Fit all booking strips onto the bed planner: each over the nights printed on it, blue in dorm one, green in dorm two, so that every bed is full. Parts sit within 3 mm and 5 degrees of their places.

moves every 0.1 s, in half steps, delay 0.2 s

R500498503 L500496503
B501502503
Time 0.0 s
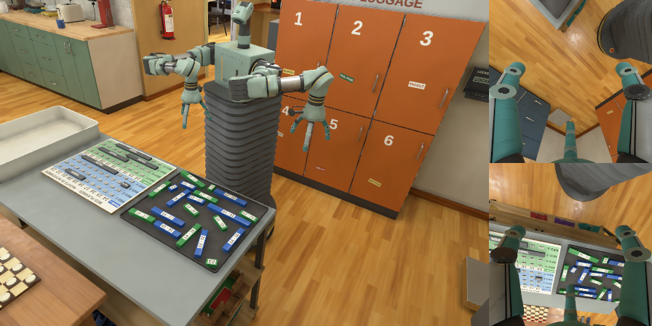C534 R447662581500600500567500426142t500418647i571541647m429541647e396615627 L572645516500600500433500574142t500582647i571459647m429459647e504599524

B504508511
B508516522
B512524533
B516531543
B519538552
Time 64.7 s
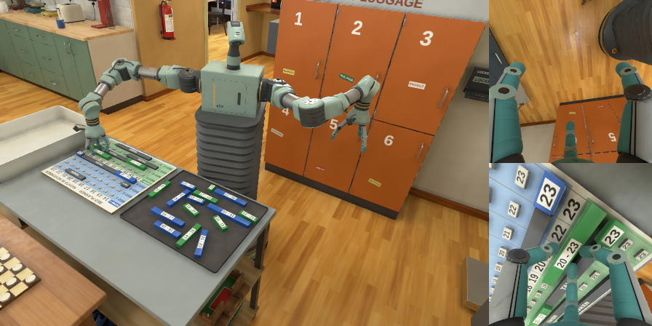C534 R326714581498600498551502586036t500471647i521514645m480514645e351629644 L628660545500600500402500519142t500582647i571459647m429459647e569615511

R502476501i502500501m498500501
R503470500500498500500t500497500i504501501m496502501
R512468495500492500500
R526472485500484500500
R550478466500470500500
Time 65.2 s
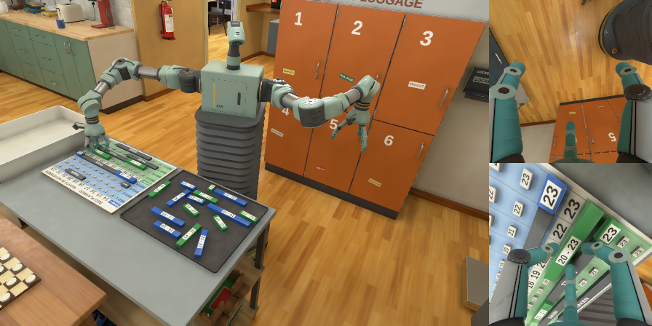C534 R326710581498600498550502587042t500471647i525515647m475515647e351628645 L628660545500600500402500519142t500582647i571459647m429459647e569615511

R574484448500456500500
R595490429502440501500
R610494421502432501500
R617496416502426501500
R620496416501426498500
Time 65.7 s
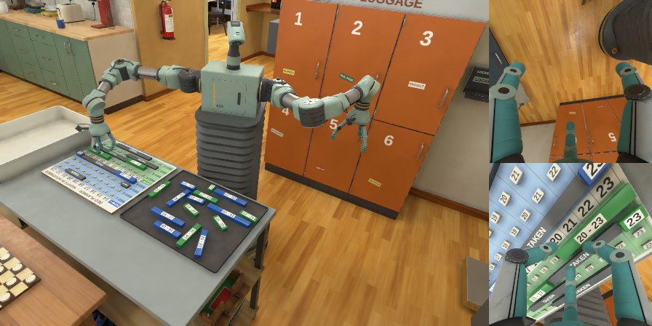C534 R341707570498600498520502598046t500469647i527515647m473516647e349629637 L628660545500600500402500519142t500582647i571459647m429459647e569615511

R618496414501426498500e491520394
R618498414500426500500e496516385
R618498414500426500500e503512376
R618498414502426501500
R617496416502426501500
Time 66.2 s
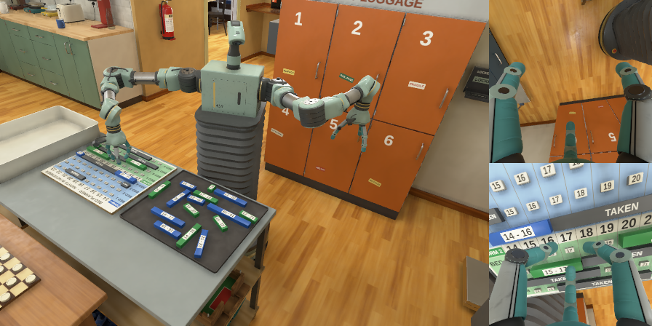C534 R368707550499600499461501592046t500469647i527515647m473516647e348633613 L628660545500600500402500519142t500582647i571459647m429459647e570615511

R617496416500426500500
R617496416501426498500
R617498416501426498500
R617498416500426500500
R617498416500426500500
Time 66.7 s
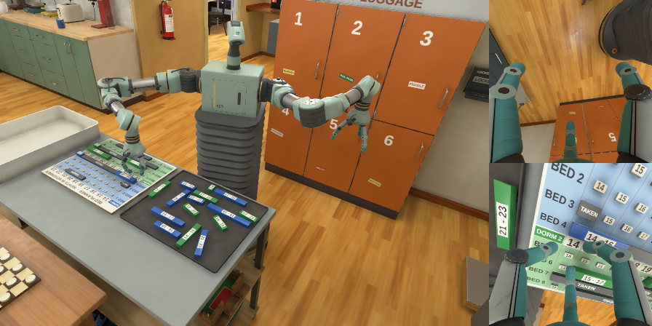C534 R395706530499600500416500554046t500469647i527515647m473516647e355635582 L628660545500600500402500519142t500582647i571459647m429459647e570615511

R618496414500426500500
R618496414501426498500
R616496415500426497500
R614498416498426499500
R616500418498426499500
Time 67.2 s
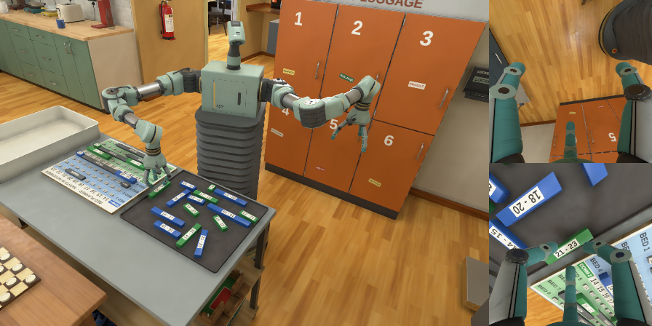C534 R422707509499600501400499497046t500469647i527515647m473516647e374634554 L628660545500600500402500519142t500582647i571459647m429459647e570615511

R614504419498426499500
R605510424498432499500
R591518434498440499500
R567526452500456500500
R542530470498472499500
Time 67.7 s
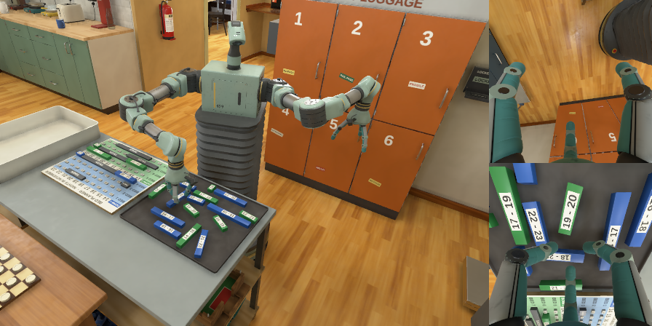C534 R448708490500600500418500443046t500469647i527515647m473516647e400634536 L628660545500600500402500519142t500582647i571459647m429459647e570615511

R519520487498486499500
hold
hold
hold
hold
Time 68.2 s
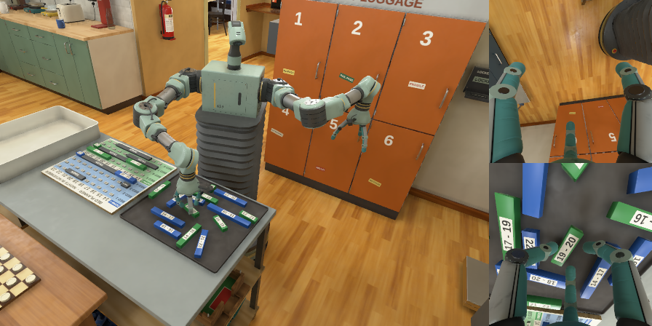C534 R456713484500600501429501429046t500469647i527515647m473516647e408636533 L628660545500600500402500519142t500582647i571459647m429459647e570614511

hold
hold
R497498503
R495498503
hold
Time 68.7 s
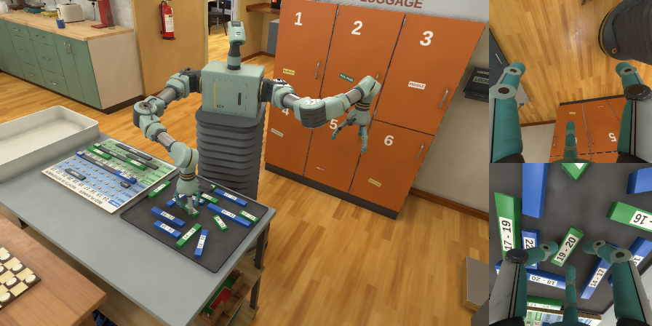C534 R456713484500600500429500430046t500469647i527515647m473516647e408636533 L628660545500600500402500519142t500582647i571459647m429459647e570614511

hold
hold
R500512506
R501526508t500504500i496498500m504497500
R501530508t500512500i489494500m511493500
R499522504t500512500i489494500m511493500
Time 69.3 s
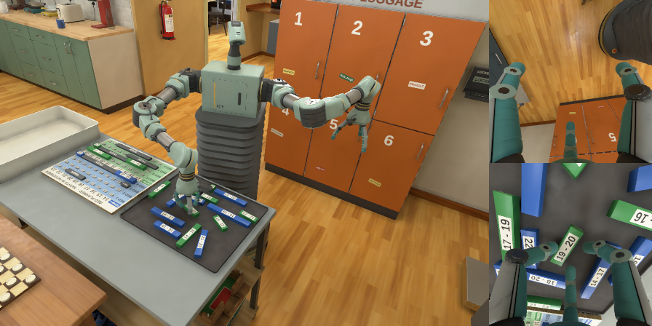C534 R456714484500600500429500430046t500469647i527515647m473516647e408638533 L628660545500600500402500519142t500582647i571459647m429459647e570614511

Rt500512500i489494500m512493500
Rt500505497i496496497m505496496
Rt500513493i488490492m513489491
Rt500521488i480484484m521484483
R499500502t500523488i480484485m521483485
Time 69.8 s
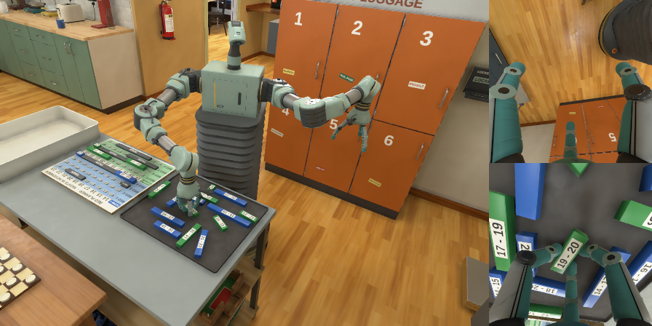C534 R456718485500600500429500430027t500476648i517512647m483512647e408640533 L628660545500600500402500519142t500582647i571459647m429459647e570614511

Rt500522489i484486488m516485488
R499492504i490487492m510486491
R499484504
R499468502
R497456503
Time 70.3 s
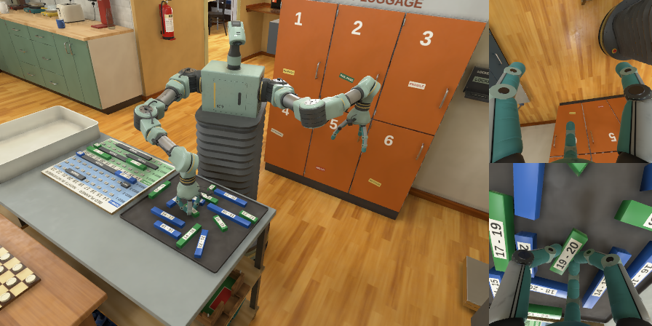C534 R456718485500600500429501430016t500476647i506511641m494511641e408639533 L628660545500600500402500519142t500582647i571459647m429459647e570615511

R491448511499506502500i491486492m510485491
R479448521499516502500
R460456540500532500500
R442466558500546500500
R424480577500560500500
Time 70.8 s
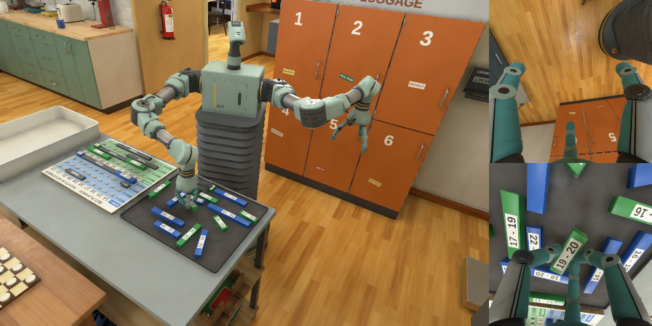C534 R454708487500600500425499434016t500476647i506511641m494511641e402632535 L628660545500600500402500519142t500582647i571459647m429459647e570614511

R414490587500568500500i491485492m509484492
R408496595501574498500e396514572
R408498595501576498500e401518578
R406498594502576501500e406518585
R406498594502576501500i492484492m508483491
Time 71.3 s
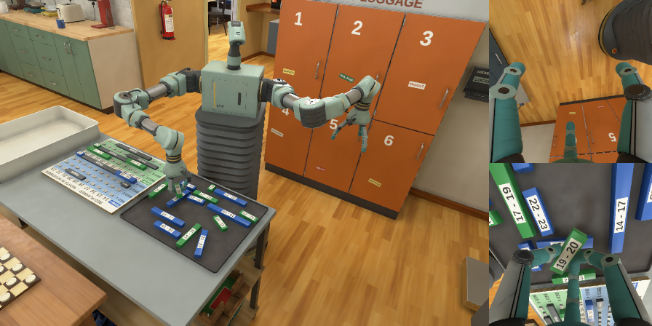C534 R436705505500600500402500479016t500476647i506510642m494510642e379633550 L628660545500600500402500519142t500582647i571459647m429459647e570614511

R406498594502574501500
R409498593500574500500
R409498593500574500500
R409498593500576500500
R406498594502576501500i489487490m512487490
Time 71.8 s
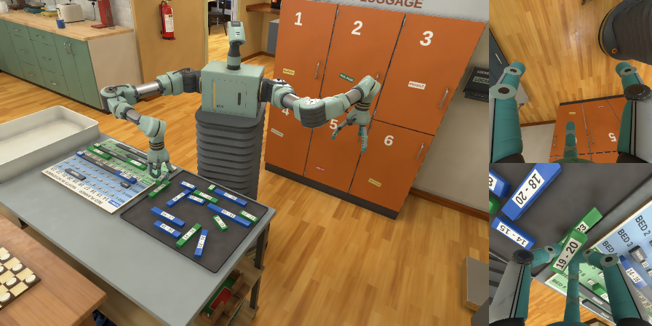C534 R415705526500600500407500538016t500476647i506510642m494510642e359636574 L628660545500600500402500519142t500582647i571459647m429459647e570615511

R408498592502574501500
R408498592502574501500
R409498593500574500500
R409498593500574500500
R409498593500574500500
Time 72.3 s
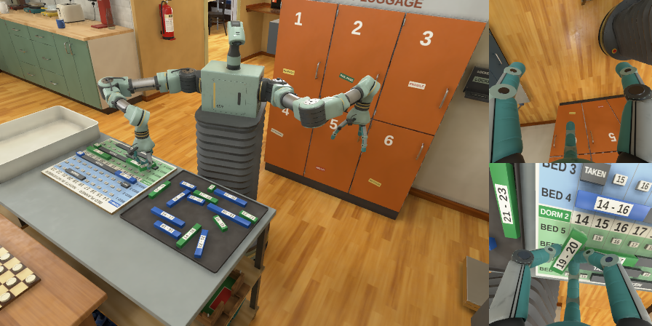C534 R393705548499600500446499584016t500476647i506510642m494510642e349635605 L628660545500600500402500519142t500582647i571459647m429459647e570615511

R409498593502574501500
R409498593502574501500
R408500592502574501500
R410502592500574500500
R417506584500568500500
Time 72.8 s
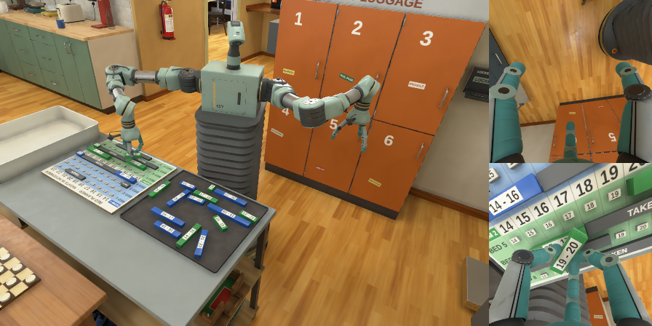C534 R372705569500600501503499600016t500476647i506510642m494510642e349629636 L628660545500600500402500519142t500582647i571459647m429459647e570615511

R429510573500560500500e523488575
R447514555500544500500
R466516537500528503500
R484512518500514503500
hold
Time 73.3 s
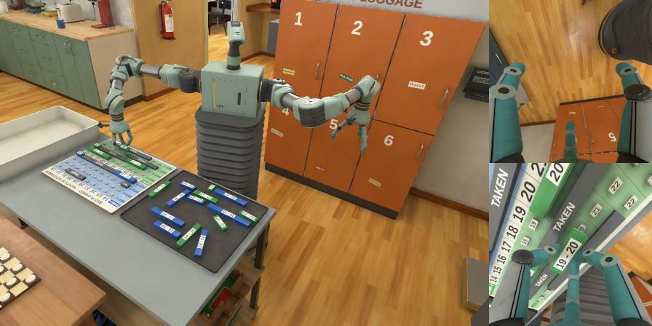C534 R355708586501600501548499588016t500476647i506510642m494510642e354626653 L628660545500600500402500519142t500582647i571459647m429459647e569615511

hold
hold
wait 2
R503496500
R504496501
R504496501498500499500
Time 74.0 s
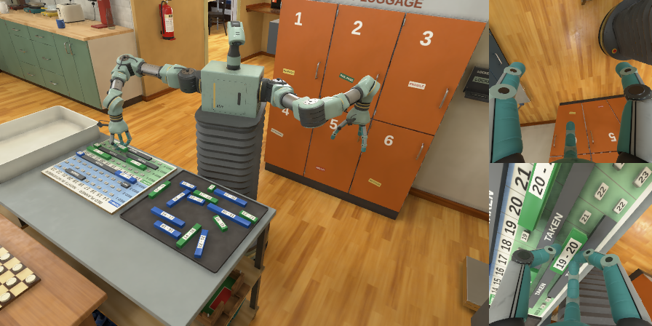C534 R354709587499600501552500586016t500476647i506510642m494510642e354626653 L628660545500600500402500519142t500582647i571459647m429459647e569615511

hold
R502498501
hold
hold
R502510501
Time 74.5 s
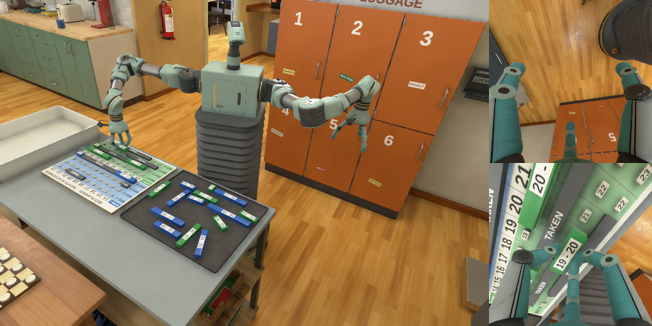C534 R354709587500600500552500586016t500476647i506510642m494510642e354626653 L628660545500600500402500519142t500582647i571459647m429459647e569615511

R502520501499500502500
R502522501
R502514501
R500508500
R499504502t500517493i491491493m509491493
R500502503t500506498i497496498m503496498
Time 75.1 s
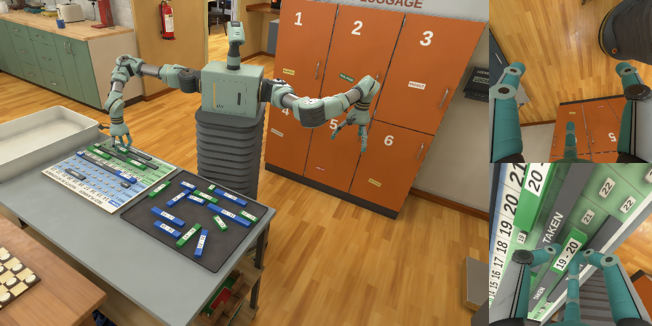C534 R354713587500600500552500586016t500476647i506510642m494510642e354626652 L628660545500600500402500519142t500582647i571459647m429459647e569615511

R502500501t500499500i501500500m499500500
R502500501t500498500i502501500m498501500
Rt500497499i503501500m497501500
Rt500497499i504502500m496502500
Rt500496500i512503503m487503503
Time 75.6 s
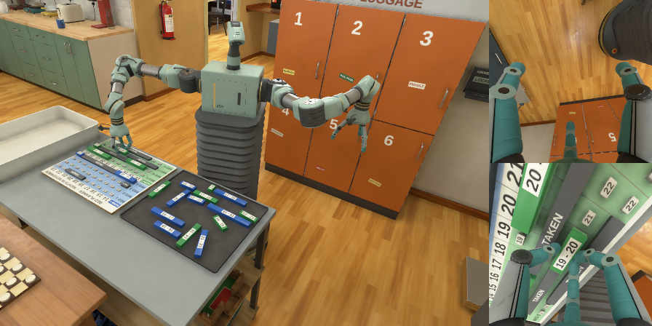C534 R354714587500600500552500586020t500473647i508511642m493511642e353627651 L628660545500600500402500519142t500582647i571459647m429459647e569615511

Ri512502503m487502503
Ri511501503m489501503
R502496501t500495500i508502502m492502502
R502492501t500494501
R502486501t500494500i504501501m496501501
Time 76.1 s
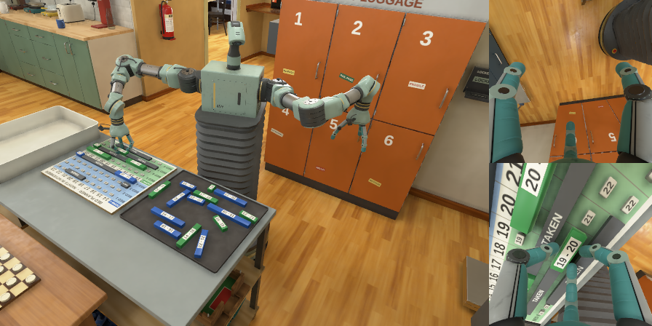C534 R354714587499600500552500586037t500471646i521514645m479514645e353627652 L628660545500600500402500519142t500582647i571459647m429459647e569615511

R500478500t500495501
R503470500t500501500i502501501m498501501
R512468495t500504500m498501500
R529472485
R557478465i501500500
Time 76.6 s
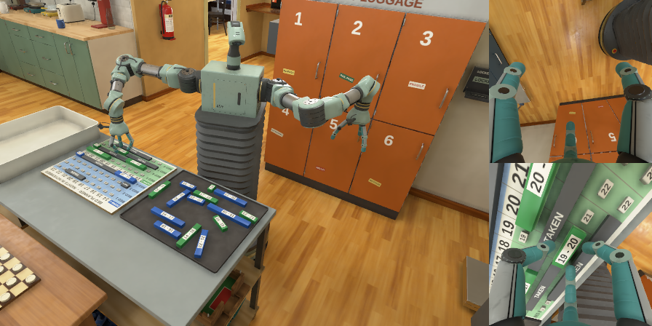C534 R354710587499600500552501586047t500466647i526515647m474515647e354626653 L628660545500600500402500519142t500582647i571459647m429459647e569615511

R584484445
R609490428
R624494420
R634496415
R637498417e486532332
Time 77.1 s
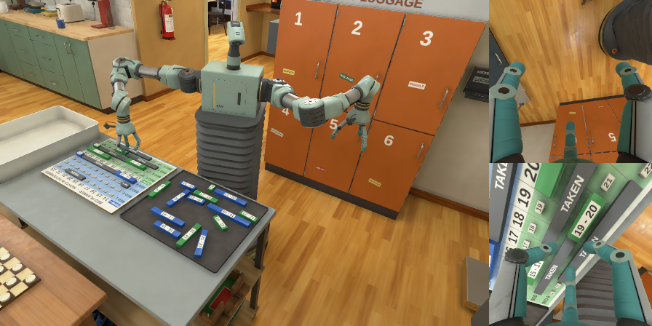C534 R371707575499600500552501586046t500469647i527515647m473516646e349630637 L628660545500600500402500519142t500582647i571459647m429459647e569615511

R639498419
R637496420
R639498424
R640498426498500499500
R640498426
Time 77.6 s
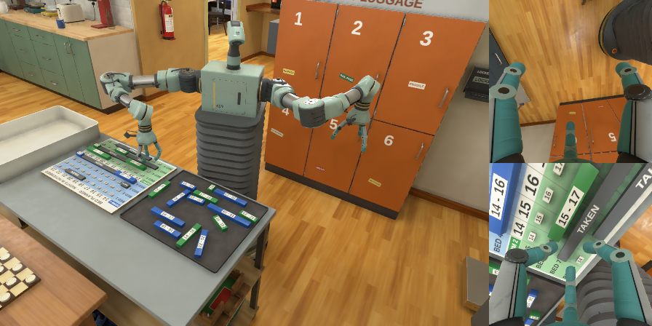C534 R402707556499600500552501586046t500469647i527515647m473516646e351637596 L628660545500600500402500519142t500582647i571459647m429459647e569615511

R642498427
R644496428
R644496431
R644496431
R644498434
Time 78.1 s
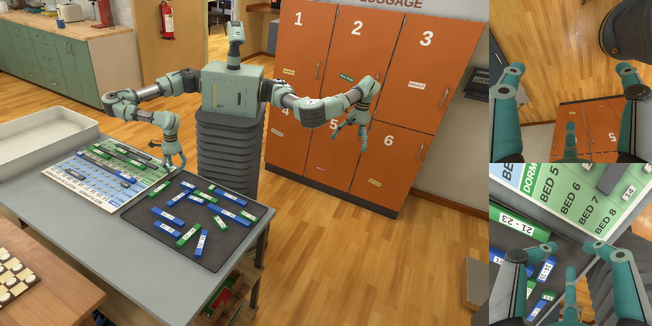C534 R435707538499600500552501586046t500469647i527515647m473516646e372644558 L628660545500600500402500519142t500582647i571459647m429459647e570615511

R645498435
R644498437
R646500438
R643502441
R632510447
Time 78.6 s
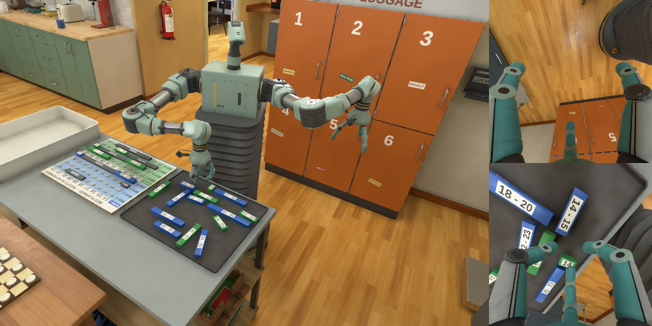C534 R469707522499600500552501586046t500469647i527515647m473516646e404646536 L628660545500600500402500519142t500582647i571459647m429459647e570615511

R614518456
R584528470
R554530480
R526520491
hold
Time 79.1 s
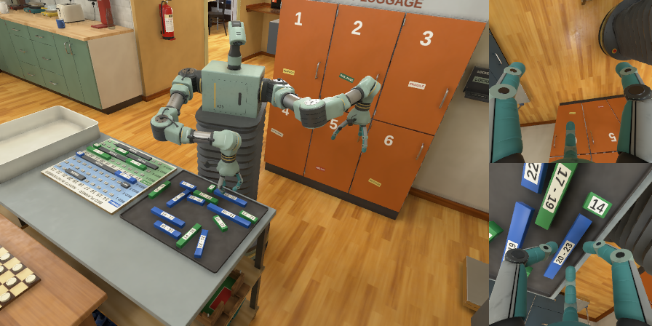C534 R496711511499600500552501586046t500469647i527515647m473516646e430649530 L628660545500600500402500519142t500582647i571459647m429459647e569614511

R499500502
hold
hold
hold
hold
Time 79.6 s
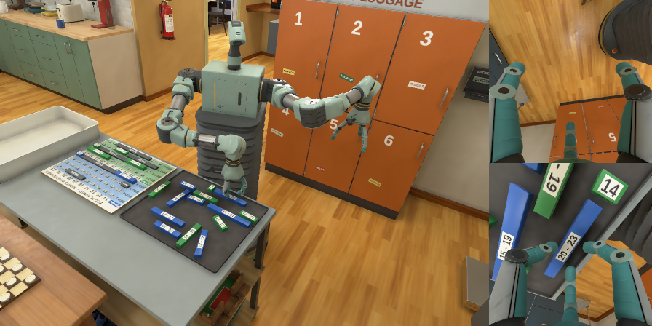C534 R498713510499600499552501586046t500469647i527515647m473516646e431650530 L628660545500600500402500519142t500582647i571459647m429459647e569614511

R497498503
R495498503
hold
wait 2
R500510503501500498500
R500524503t500504500i496498500m503498500
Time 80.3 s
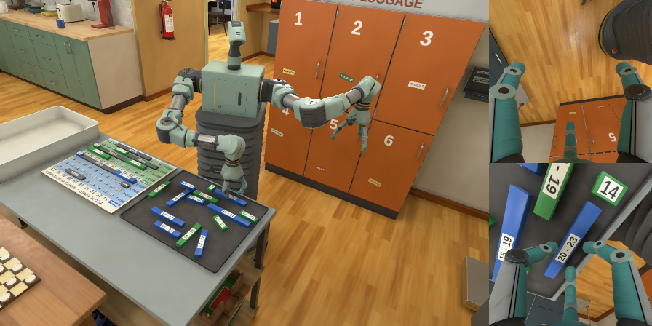C534 R498713510499600499552501586046t500469647i527515647m473516646e430650530 L628660545500600500402500519142t500582647i571459647m429459647e569614511

R499528504t500512500i489494500m510494500
R497522503t500512500
Rt500512500i489494500m510494500
R499504502t500502499i498498499m503497500
R499502502t500510495i491491494m509492495
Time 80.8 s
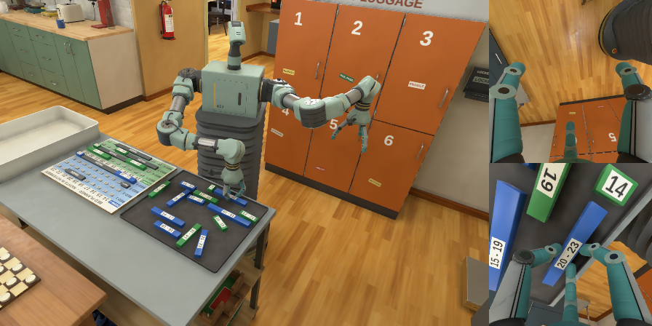C534 R498718510500600500552500586030t500477648i518513648m481513647e430653531 L628660545500600500402500519142t500582647i571459647m429459647e569614511

Rt500518490i482485487m518486488
Rt500524487i476482483m523483483
Ri480483486m519484486
R497492503t500523489i483485487m516486488
R497482503i488485489m512486490
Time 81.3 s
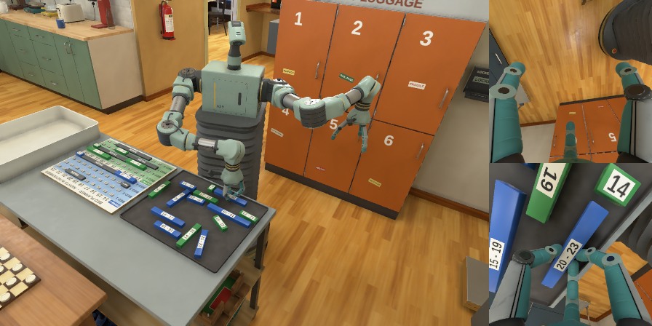C534 R498718510500600500552500586016t500477647i506511642m493511642e431654531 L628660545500600500402500519142t500582647i571459647m429459647e569614511

R499468502
R497456503
R486450507
R467450511
R433456519
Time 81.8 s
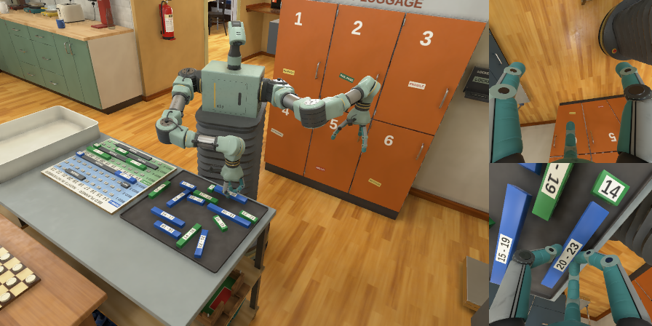C534 R497712510500600500552500586016t500477647i506511642m493511642e429649530 L628660545500600500402500519142t500582647i571459647m429459647e569614511

R403466527
R375480535
R357490541
R349496544
R346498544
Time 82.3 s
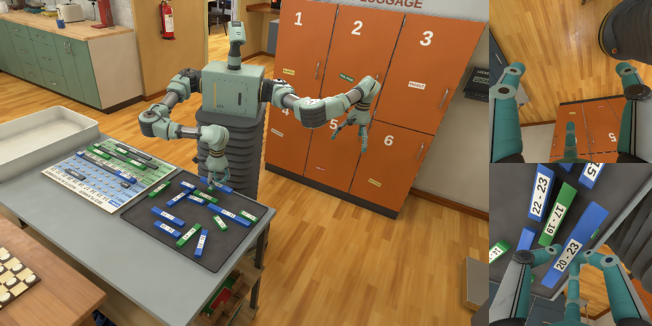C534 R475705516500600500552500586016t500477647i506511642m493511642e406645534 L628660545500600500402500519142t500582647i571459647m429459647e569614511

R347498543
R347498543
R349498544
R349498544
R347496543
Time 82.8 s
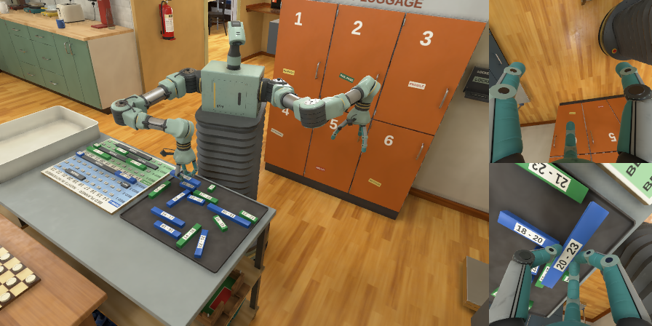C534 R439705526500600500552500586016t500477647i506511642m493511641e375642554 L628660545500600500402500519142t500582647i571459647m429459647e570615511

R347496543
R346498544
R347498543
R347498543502502501500
R347498543
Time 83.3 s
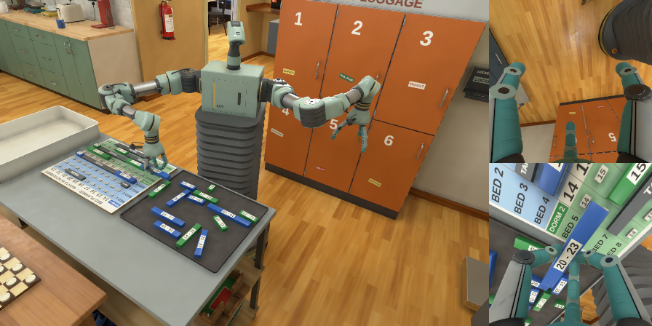C534 R404705536501600500552500586016t500477647i506511642m493511641e354637585 L628660545500600500402500519142t500582647i571459647m429459647e570615511

R347498543
R347498543
R350498543
R350498543
R350496543
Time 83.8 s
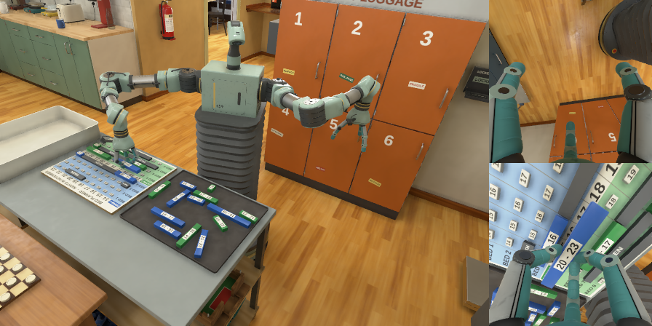C534 R368705545501600501552499585016t500477647i506511642m493511641e348633612 L628660545500600500402500519142t500582647i571459647m429459647e570615511

R349496544
R349498544
R350502543
R362506537
R381510535
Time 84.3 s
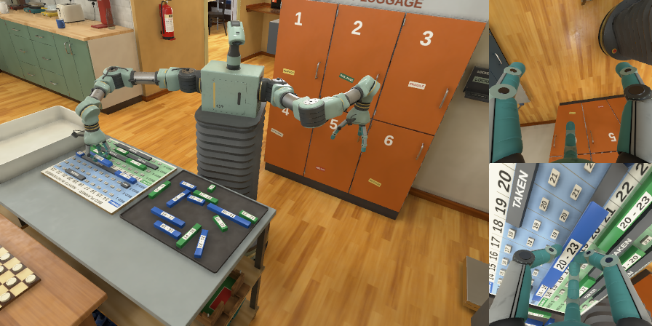C534 R333706555501600501553499585016t500477647i506511642m493511641e347632623 L628660545500600500402500519142t500582647i571459647m429459647e570615511

R413514525
R443514517
R474510509
hold
hold
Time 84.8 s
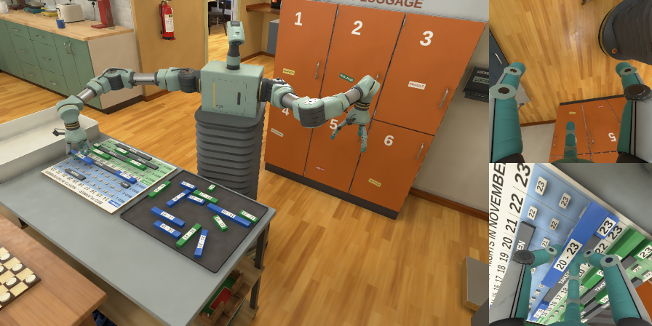C534 R314709561501600501552499585016t500477647i506511642m493511641e347633620 L627660545500600500402500519142t500582647i571459647m429459647e570615511

hold
hold
hold
R506496500
hold
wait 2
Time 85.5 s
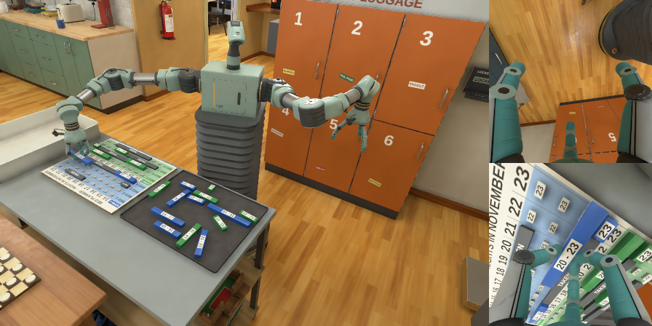C534 R314709560500600500552500585016t500477647i506511642m493511641e347633620 L628660545500600500402500519142t500582647i571459647m429459647e570615511

R502508501497498503500
R500518500497496503500
R500520500497496503500
R501514498
R502508501
